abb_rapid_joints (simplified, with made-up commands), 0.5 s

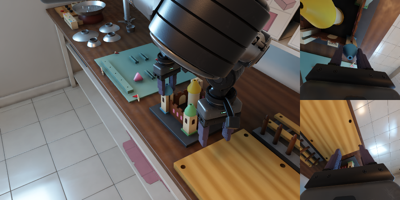R joints 72 72 -109 123 -62 -23 40, 300 -340 221, 0 0 -100, -99 -11 0, 57. L joints 60 14 -113 101 -66 -35 -67, 256 37 120, 0 0 -100, -89 -46 0, 43. Torso joints 705. Base. Camera 67 -816 748, 11 78 -61, 98 -17 -4
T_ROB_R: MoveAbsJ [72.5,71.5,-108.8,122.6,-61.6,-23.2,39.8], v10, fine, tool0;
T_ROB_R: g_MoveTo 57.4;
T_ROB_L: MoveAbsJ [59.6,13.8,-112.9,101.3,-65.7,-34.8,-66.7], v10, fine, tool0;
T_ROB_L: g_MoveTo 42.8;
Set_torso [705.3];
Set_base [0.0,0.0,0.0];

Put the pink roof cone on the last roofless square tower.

T_ROB_R: MoveAbsJ [72.5,71.6,-108.8,122.6,-61.6,-23.1,39.8], v10, fine, tool0;
T_ROB_L: MoveAbsJ [59.5,13.7,-112.9,101.2,-65.6,-34.8,-66.8], v10, fine, tool0;
T_ROB_L: g_MoveTo 65.8;
Set_base [-0.1,0.0,0.0];
